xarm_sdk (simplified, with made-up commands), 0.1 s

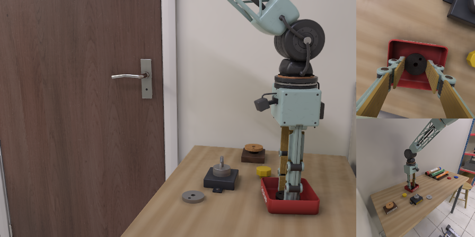R 964 293 35, 0 0 -100, -20 98 0, 54. Camera 938 -532 391, -27 93 -23, 96 28 -1
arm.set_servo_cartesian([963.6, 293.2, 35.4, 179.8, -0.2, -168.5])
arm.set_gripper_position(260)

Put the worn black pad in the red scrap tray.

arm.set_servo_cartesian([963.6, 293.2, 31.4, 179.8, -0.2, -168.5])
arm.set_gripper_position(309)
